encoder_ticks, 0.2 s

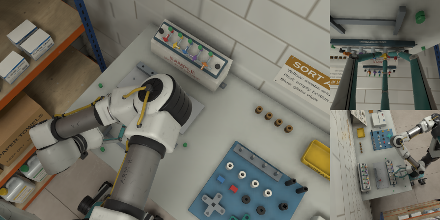R joints 90 -9 -123 117 -142 104 -101, 430 69 59, 81 -7 -58, 35 85 39, 22, tips 0 -18 199, 15 9 200, -14 9 199. Torso joints 492. Base. Camera 191 -249 1006, 32 20 -92, 54 -84 0
3070,1942,648,3378,427,3226,903,22,0,-18,199,15,9,200,-14,9,199,492,0,0,2048

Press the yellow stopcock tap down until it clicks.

3114,2012,727,3402,507,3165,867,26,0,-19,199,17,10,200,-16,10,199,492,0,0,2048
